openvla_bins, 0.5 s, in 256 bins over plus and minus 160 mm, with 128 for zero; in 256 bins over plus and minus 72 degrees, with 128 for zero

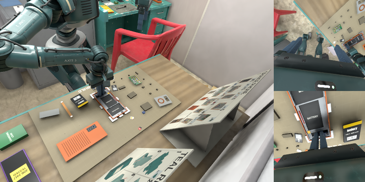R -171 5 776, -12 68 73, -76 41 -51, 6. L 28 -338 798, -12 68 72, -24 68 -69, 110. Base. Camera 614, 12 -68 -72

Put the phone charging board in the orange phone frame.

128 131 131 128 128 128 0 128 128 128 128 128 128 255 128 128 128
